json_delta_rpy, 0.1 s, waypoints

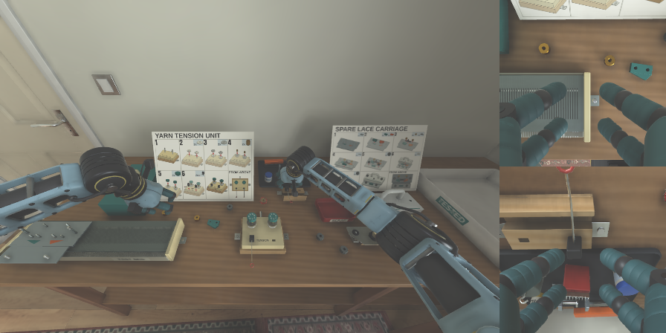R 647 -160 77, 43 0 -90, 0 100 0, 29, tips 19 -23 131, 19 23 131, -19 23 131, -19 -23 131. L 447 268 184, 35 0 -94, -1 -100 -1, 27, tips 18 22 131, 19 -22 131, -19 -22 131, -19 22 131. Base. Head 0 40. Camera 138 1 598, 76 0 -65, 0 -100 0

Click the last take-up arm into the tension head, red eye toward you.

{"right": {"position": {"x": 16.7, "y": -8.5, "z": -19.8}, "rotation": {"roll": -0.3, "pitch": 0.3, "yaw": -0.8}, "grip": 0.27, "thumb": {"thumb_x": 0.0, "thumb_y": 0.5, "thumb_z": 0.5}, "index": {"index_x": 0.0, "index_y": -0.1, "index_z": 0.0}, "middle": {"middle_x": 0.0, "middle_y": 0.4, "middle_z": -0.1}, "ring": {"ring_x": 0.0, "ring_y": -0.3, "ring_z": -0.1}}, "left": {"position": {"x": 0.6, "y": 0.8, "z": 0.2}, "rotation": {"roll": 0.1, "pitch": 0.2, "yaw": -0.5}, "grip": 0.24, "thumb": {"thumb_x": -0.4, "thumb_y": 0.2, "thumb_z": 0.1}, "index": {"index_x": 0.0, "index_y": 0.1, "index_z": 0.0}, "middle": {"middle_x": 0.0, "middle_y": -0.8, "middle_z": 0.0}, "ring": {"ring_x": 0.0, "ring_y": 0.2, "ring_z": 0.4}}, "base": {"forward": 0.0, "left": -0.2, "turn_left": 0.0}, "head": {"pan": -0.9, "tilt": -0.4}}
